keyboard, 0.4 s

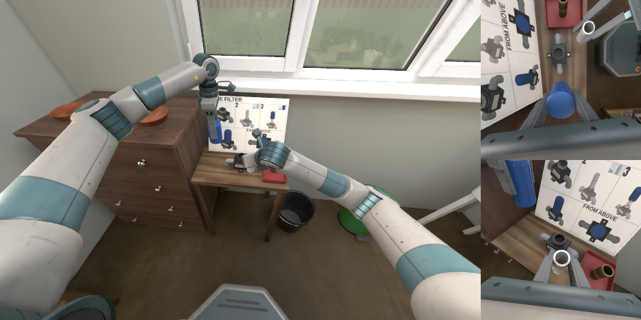R 42 504 507, -22 72 66, 95 0 32, 32. L -113 413 594, 1 100 0, -1 0 -100, 55. Camera 620, 0 71 71, 100 0 0

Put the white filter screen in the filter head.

R> a26 r18 w57 q1 x32 L> x10
